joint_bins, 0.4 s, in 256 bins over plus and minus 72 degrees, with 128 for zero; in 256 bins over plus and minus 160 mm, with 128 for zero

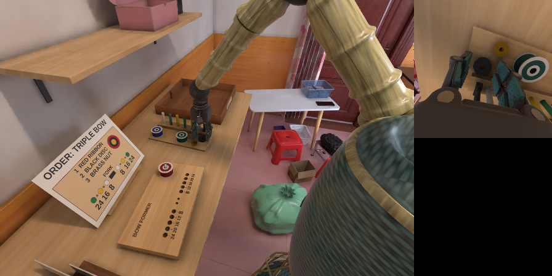R joints 142 -11 9 104 5 -37 71, 723 -54 43, -1 -1 -100, 87 49 -1, 54. Torso joints 552. Base. Camera 125 431 646, 59 -51 -63, -66 -75 -2

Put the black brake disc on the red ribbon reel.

127 128 128 128 128 129 128 124 128 128 128 128
